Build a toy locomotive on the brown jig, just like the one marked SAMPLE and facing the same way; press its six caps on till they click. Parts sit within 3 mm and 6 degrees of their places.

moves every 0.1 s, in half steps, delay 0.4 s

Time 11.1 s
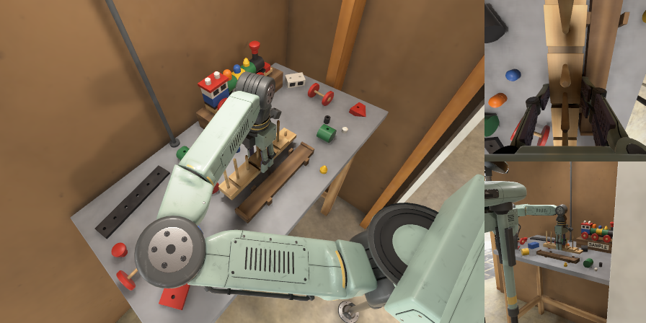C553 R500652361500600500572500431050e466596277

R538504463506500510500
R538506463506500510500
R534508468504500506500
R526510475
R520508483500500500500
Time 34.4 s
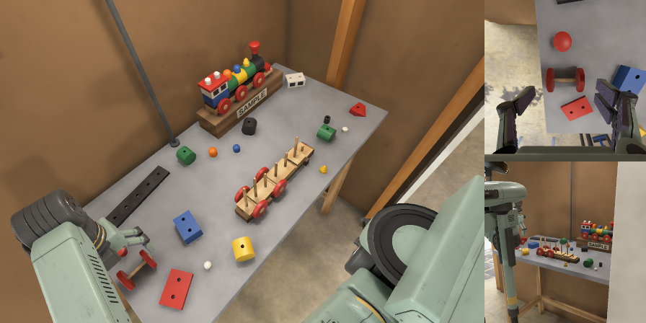C553 R422646288501600500568500574100e484597223

R500536500
R500544500
R500540500500498500500
R499528502502498501466
R500514500
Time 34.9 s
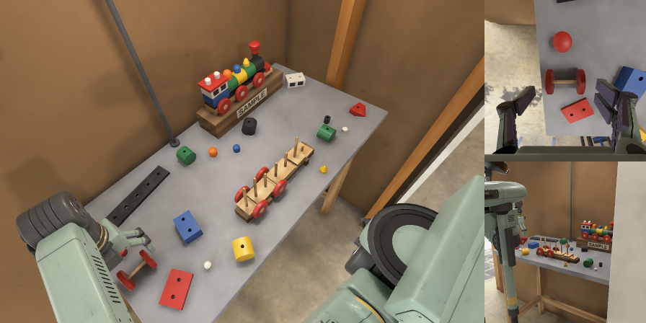C553 R422650288500600500568500574100e484599223

R500508500
hold
R500500500
hold
hold
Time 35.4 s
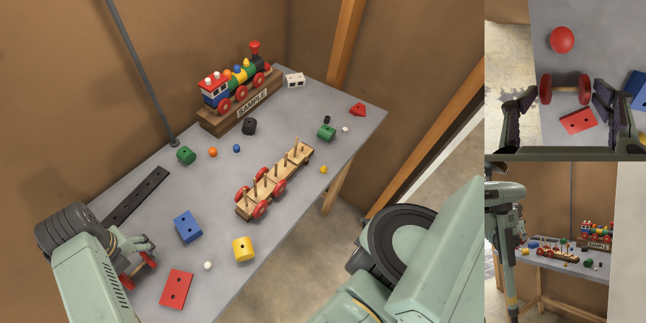C553 R422657288500600500567500574086e483602222

R500500500
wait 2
R502486501500502500500
R506472505500504500500
R524460519500510500500
R544458533498520499500
